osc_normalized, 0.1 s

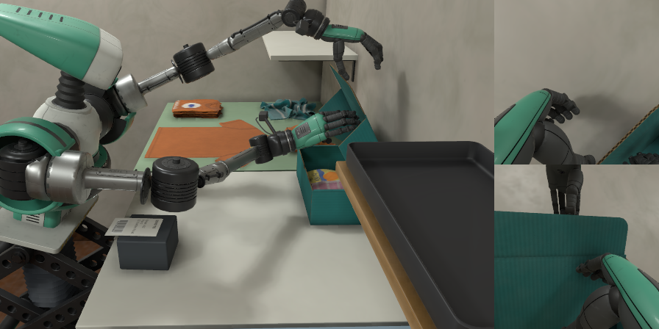R 753 154 1020, 84 48 -26, 47 -40 79, 96, tips 15 -10 124, 21 102 125, 4 104 126, -13 105 122, -27 102 104. L 793 148 1177, 41 3 -91, -90 16 -40, 65, tips 15 -7 125, 21 -87 126, 4 -87 125, -12 -88 122, -27 -88 110. Base. Camera 566 -1029 1418, -5 92 -40, 100 5 0

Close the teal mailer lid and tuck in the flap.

[0.000, 0.000, 0.000, 0.000, 0.000, 0.000, -1.00, 0.000, 0.000, 0.000, 0.000, 0.000, 0.000, 0.000, 0.000, 0.000, 0.000, 0.000, 0.000, 0.000, 0.000, 0.000, -0.024, -0.002, -0.018, 0.002, 0.020, 0.000, -0.37, -0.001, 0.003, -0.006, 0.000, 0.000, 0.000, 0.000, 0.000, 0.000, 0.000, 0.000, 0.000, 0.000, 0.000, 0.000, 0.000, 0.000, 0.000]
